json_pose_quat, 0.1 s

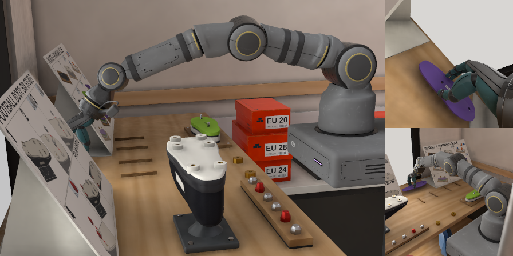R 718 -29 35, 0 0 -100, 100 3 0, 39, tips 14 19 104, 18 69 107, 3 73 106. Base. Camera 643 1210 396, -16 -96 -23, -98 17 -3
{"arm": {"position": [0.718, -0.029, 0.035], "rotation": [0.001, 0.697, 0.717, -0.001], "gripper": 0.039, "thumb": [0.014, 0.019, 0.104], "index": [0.018, 0.069, 0.107], "middle": [0.003, 0.073, 0.106]}, "base": [0.000, 0.000, 0.000]}

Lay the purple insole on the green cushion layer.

{"arm": {"position": [0.718, -0.029, 0.048], "gripper": 0.024, "thumb": [0.016, 0.046, 0.093], "index": [0.017, 0.057, 0.106], "middle": [0.003, 0.056, 0.102]}}
